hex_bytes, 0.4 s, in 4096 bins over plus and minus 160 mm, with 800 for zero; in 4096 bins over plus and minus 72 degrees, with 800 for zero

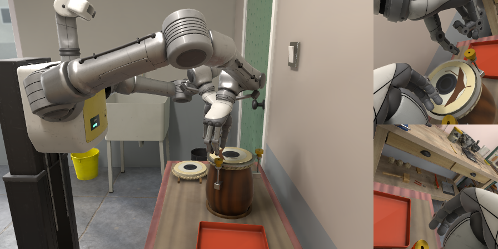R 100 319 822, 0 100 0, -58 0 -81, 39, tips 14 23 134, 25 79 135, 7 78 135, -11 43 71. L 106 320 992, -1 100 0, -69 -1 73, 40, tips 14 -23 134, 26 -79 135, 6 -79 135, -11 -44 71. Base. Camera 595, 0 28 96, 100 1 0

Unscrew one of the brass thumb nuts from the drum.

80180788A800800800A1C8018227FF8057F48007F67EE8008008008008088028828008008009FE7FF7DF8008008008008007F47FF800800800800800800
